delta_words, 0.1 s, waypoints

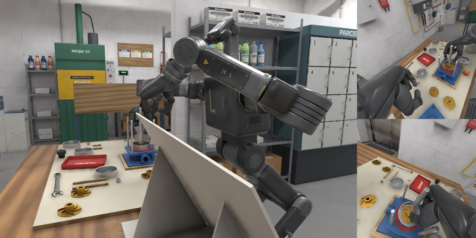R -151 211 989, 8 96 -28, -96 -1 -29, 14, tips 15 27 125, 15 67 125, 6 44 74, -10 40 66, -22 39 59. L -61 110 747, 5 94 34, 99 0 -16, 2, tips 18 -34 107, 18 -59 108, 7 -44 74, -10 -40 66, -21 -39 60. Base. Camera 343, 0 16 99, 100 -1 0

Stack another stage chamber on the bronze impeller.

R up 31 open 1t500501499i499500500m500500500r500500499l500500500 L right 0 tipaway 0 open 1t500501500i500500500m500500500r500501499l501500500 B500500500
